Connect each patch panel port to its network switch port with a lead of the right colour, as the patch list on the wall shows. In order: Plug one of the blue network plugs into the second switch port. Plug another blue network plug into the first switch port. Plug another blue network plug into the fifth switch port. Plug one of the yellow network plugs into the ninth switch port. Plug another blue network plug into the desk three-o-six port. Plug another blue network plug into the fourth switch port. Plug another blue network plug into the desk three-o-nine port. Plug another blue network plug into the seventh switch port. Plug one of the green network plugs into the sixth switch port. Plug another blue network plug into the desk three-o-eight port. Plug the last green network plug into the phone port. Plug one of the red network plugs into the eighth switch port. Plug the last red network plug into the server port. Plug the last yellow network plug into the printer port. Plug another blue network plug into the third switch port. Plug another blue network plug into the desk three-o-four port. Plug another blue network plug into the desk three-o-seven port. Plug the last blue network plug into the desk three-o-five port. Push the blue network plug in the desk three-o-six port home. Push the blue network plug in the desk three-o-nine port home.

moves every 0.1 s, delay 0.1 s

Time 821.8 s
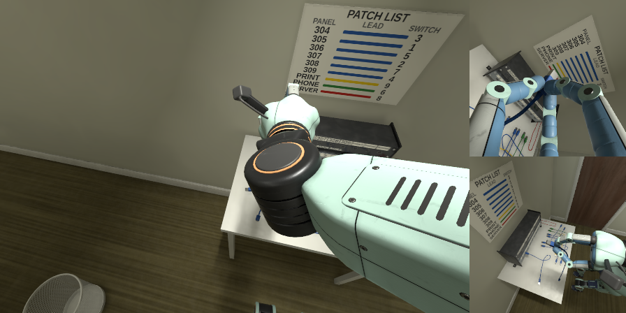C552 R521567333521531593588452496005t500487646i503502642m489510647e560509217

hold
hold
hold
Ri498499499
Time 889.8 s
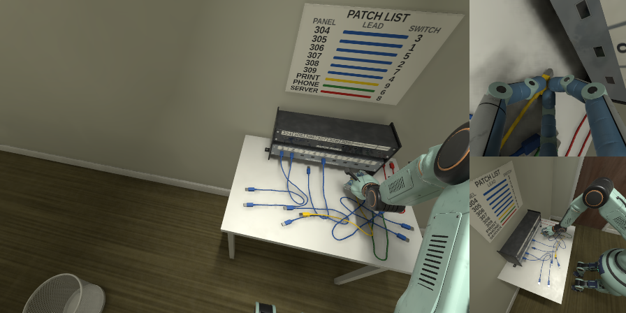C552 R620686359521571567593465508007t500489646i508505644m490508647e587560292

Rt500500499i502501500m502497498
Rt500494500i506504501m496500499
Rt500491501i509506502m493502500
Rt500491501i508505502m493503500
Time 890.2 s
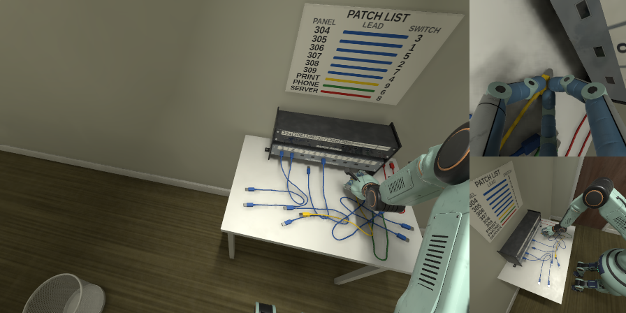C552 R620686359521571567593465508011t500486645i511506645m488507646e587560292

Rm494503501
Rt500498501m497501501
hold
Rt500501500
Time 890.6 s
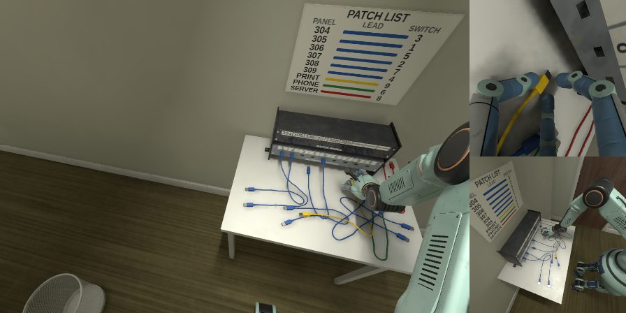C552 R620686359521571567593465508026t500479647i517510646m482510647e587560292

Rm501500500
hold
hold
hold
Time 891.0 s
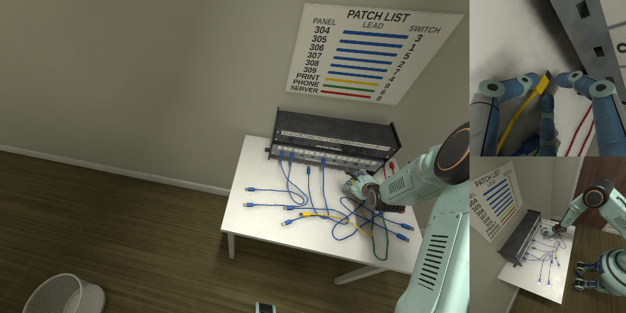C552 R620686359521571567593465508025t500480647i517510646m482510647e587560292

R500500500498500502500
R500501501495499503500
R499502501492498505500
R499502501491498506500
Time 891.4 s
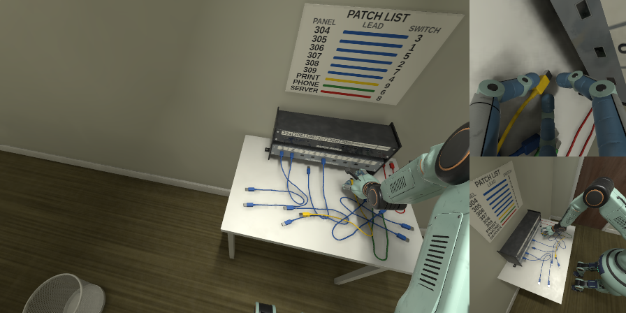C552 R619686360518575564594468511025t500480647i517510646m482510647e587559291

R500502501492499505500
R501501501494500504500
R501501500496500502500
hold
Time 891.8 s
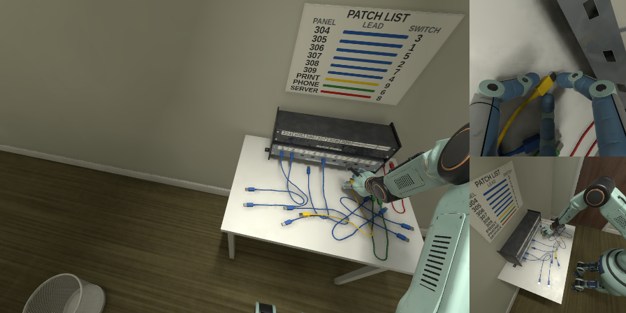C552 R619687360512582556596476515025t500480647i517511646m482510647e587559291

hold
hold
hold
hold
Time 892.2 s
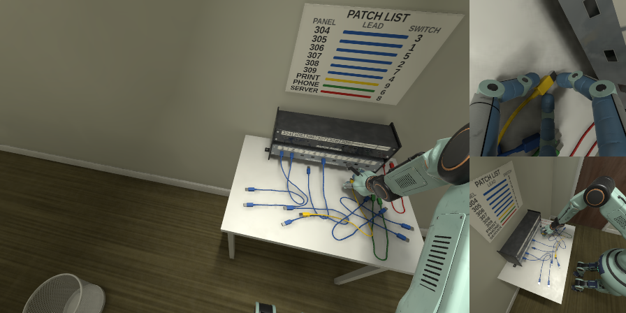C552 R619687360512582555596476515025t500480647i517511646m482510647e587559291

hold
hold
hold
hold
hold
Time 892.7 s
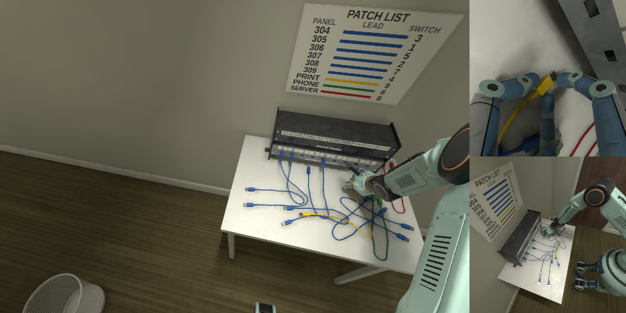C552 R619687360512582555596476515025t500480647i517511646m482510647e587559291

Rt500501500i500499500m501499500
Rt500505500i496497500m505497500
R500501500
Rt500505500i496498500m505497500
Rt500504500i496498500m504498500
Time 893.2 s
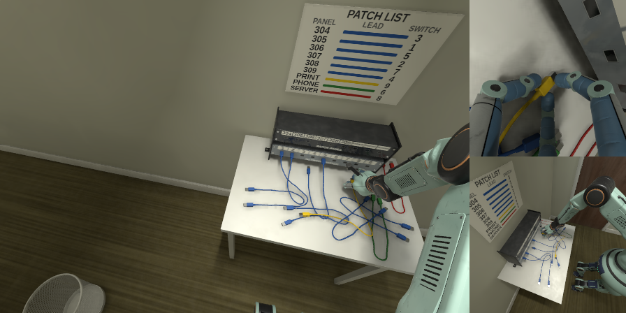C552 R619687360512582555596476515017t500484647i515508646m486508647e587559291

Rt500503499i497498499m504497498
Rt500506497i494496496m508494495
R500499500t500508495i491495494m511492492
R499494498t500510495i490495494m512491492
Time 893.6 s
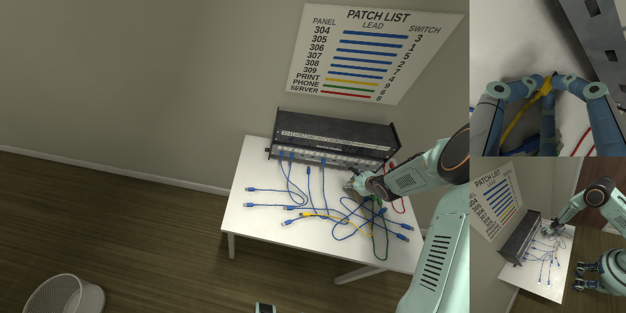C552 R619687360512582555596476515011t500485647i510505644m488508647e587559291

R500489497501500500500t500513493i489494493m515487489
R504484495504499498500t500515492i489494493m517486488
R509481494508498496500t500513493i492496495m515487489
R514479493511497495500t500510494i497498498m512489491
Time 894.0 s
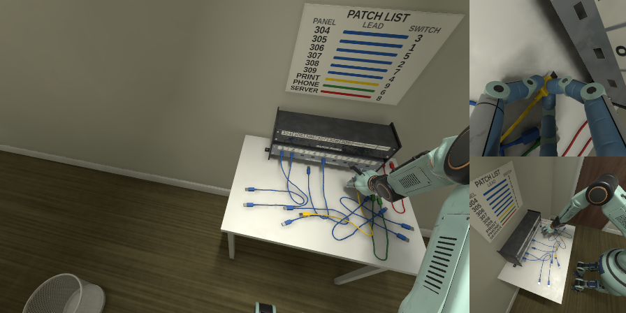C552 R621682358513580559595474515005t500487646i504502641m490509646e588554288

R516479494513497494500t500510495i497498499m511488492
R515481498512497495500m510488492
R513485504509498496500i496498498m511487492
R509492509505499497500i497499498m510488492
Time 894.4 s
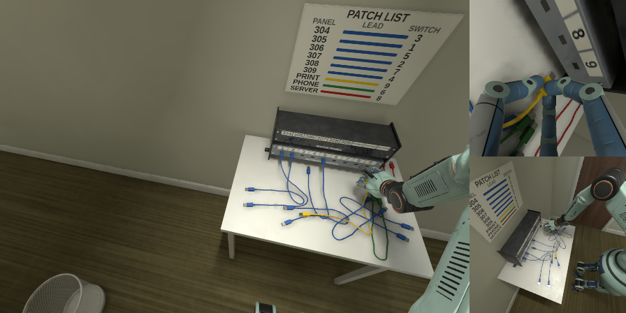C552 R627673357516567572592464513005t500486646i504502641m489508646e591552284

R505498512502499499500m510488492
R502500509
hold
hold
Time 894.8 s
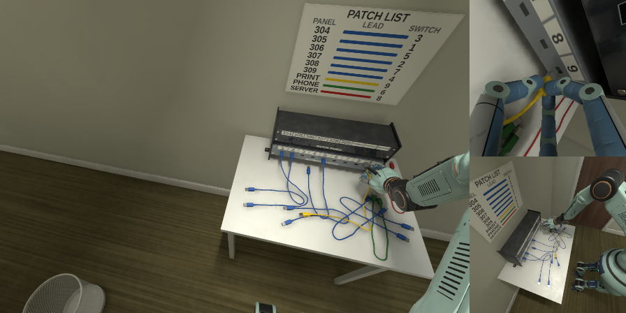C552 R629672361516565574592462513005t500486646i503502641m489508646e591553285

hold
Rm510487492
hold
hold
hold
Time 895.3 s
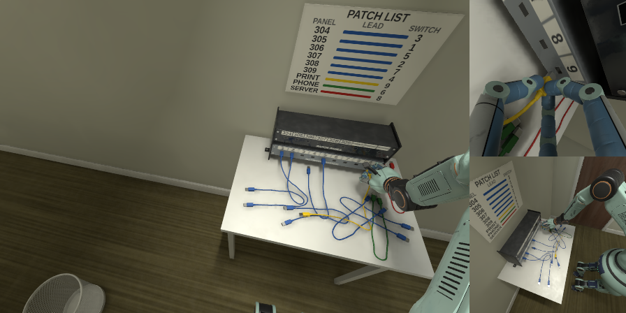C552 R629672361516565574592462513005t500486646i503502641m489507646e592553285

hold
hold
Rt500511494m509486492
hold
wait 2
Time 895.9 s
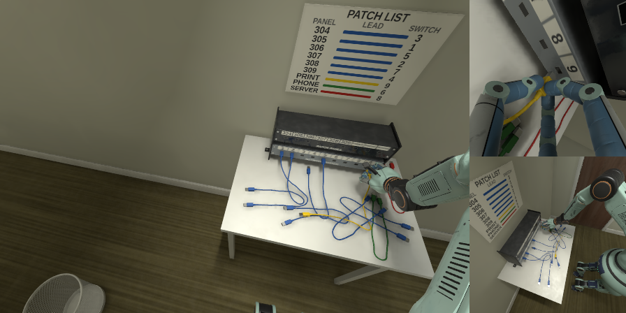C552 R629672361516565574592462513005t500486646i503502640m488507646e592553285

hold
Rt500513493i497498498m511486491
hold
hold
Ri496498497m512485490
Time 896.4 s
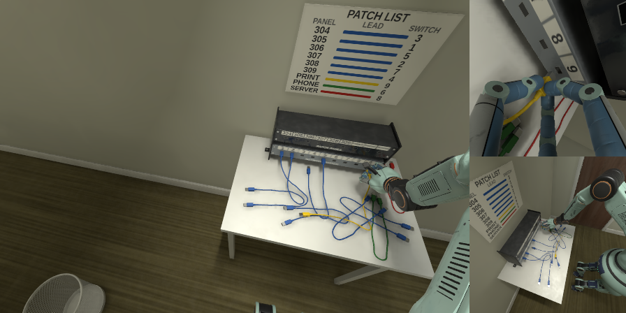C552 R629672361516565574592462513005t500486646i503502640m488507646e592553285

hold
hold
hold
Rt500514493i497498498
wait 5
Ri498498499m512484490
hold
hold
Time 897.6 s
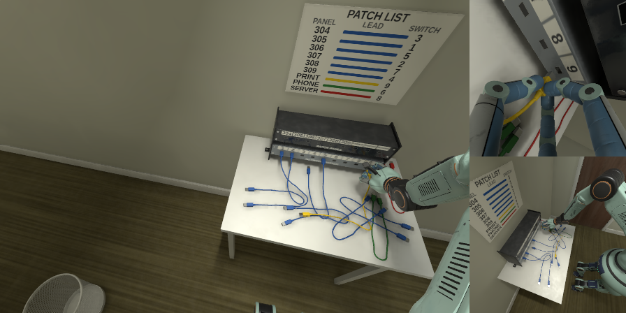C552 R629672361516565574592462513005t500486646i502501640m488506646e592553285

hold
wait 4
Rt499515492i499499499
hold
hold
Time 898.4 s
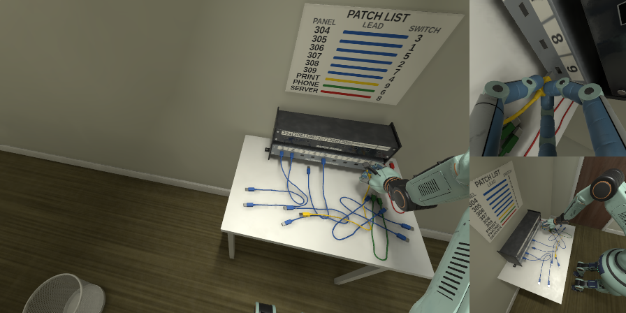C552 R629672361516565574592462513005t500486646i502501640m488506646e592553285

hold
Rt499515492
Ri499498499m513484489
Rt499516491m513483489
Rt499516491i498498499
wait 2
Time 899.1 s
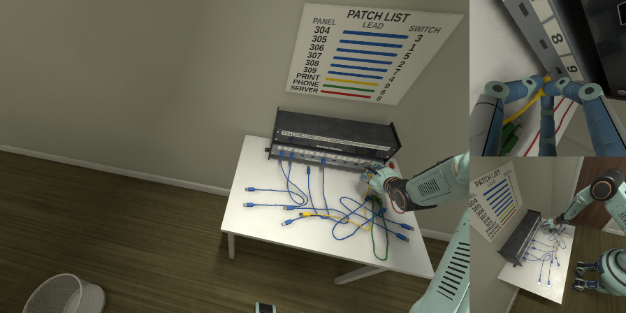C552 R629672361516565574592462513005t500486646i503501640m488506646e592553285

hold
Rt499516491m514483488
hold
hold
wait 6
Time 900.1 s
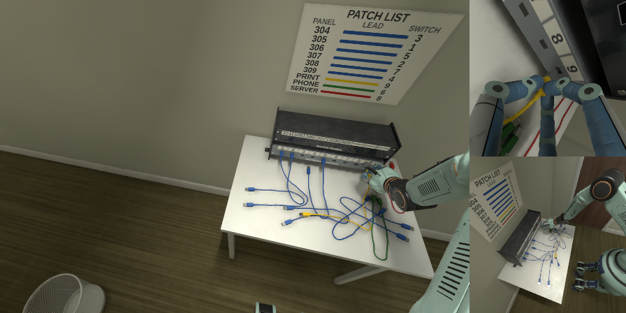C552 R629672361516565574592462513005t500486646i503501640m488506646e592553285

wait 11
Rt499516491i499499499m515483487
hold
Rt499516491
Rt499516492m515483488
Rt499515492
Rt499516492
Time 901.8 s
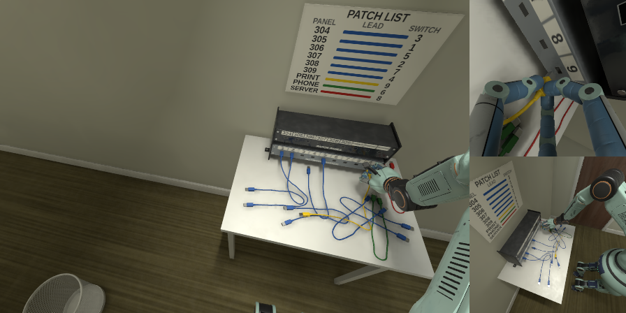C552 R629672361516565574592462513005t500486646i503501640m488506646e592553285

Rt499516491m515482487
Rt499517491m516482487
Rt499517490i498498499
Rt499517491
Rt499517491
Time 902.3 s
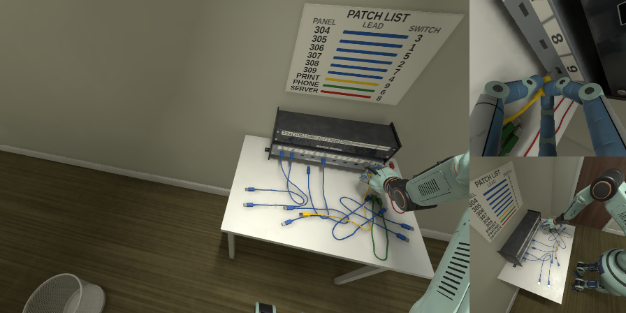C552 R629672361516565574592462513005t500486646i503501640m488506646e592553285

Rt499516491
Rt499516491
Rt499517491
Rt499517491m516481486
Rt499517491
Rt499517491m516482487
Rt499517491
Rt498517491
Rt498517491
Rt498517490
Rt498517490i499499499
Rt498517490
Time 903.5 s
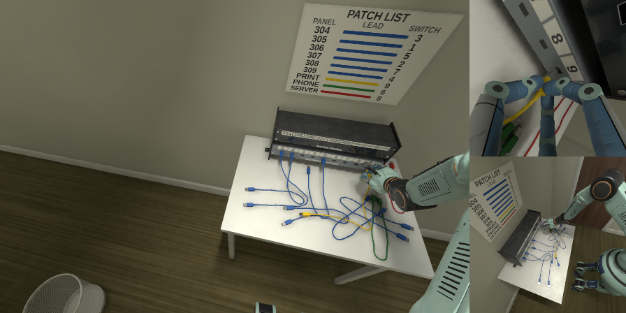C552 R629672361516565574592462513005t500486646i503501640m488506646e592553285

Rt498517491
Rt498516491m515482487
Rt498516491
Rt498516491
Rt498516491
Rt498516491
Rt498516491
Rt498516491i499499500m516482487
Rt498516491
